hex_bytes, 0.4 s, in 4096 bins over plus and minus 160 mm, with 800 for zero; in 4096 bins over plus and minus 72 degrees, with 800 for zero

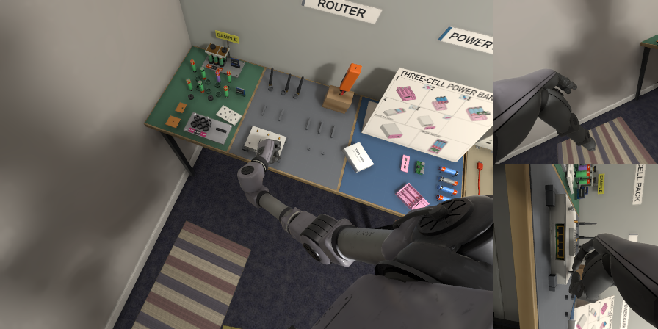R 125 869 396, 74 62 26, -20 -16 97, 0, tips 15 36 108, 22 54 109, 5 43 71, -11 41 62, -27 38 57. L -244 692 -223, 1 96 30, 92 11 -37, 96, tips 15 12 123, 26 -105 124, 5 -106 125, -16 -106 122, -40 -102 103. Base. Camera 909, 0 93 36, 100 0 0

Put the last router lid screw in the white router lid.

80480E812800800800FFF800800800800800800800800800800800800800800800800800800800800800000800800800800800800800800800800800800800800800800800800
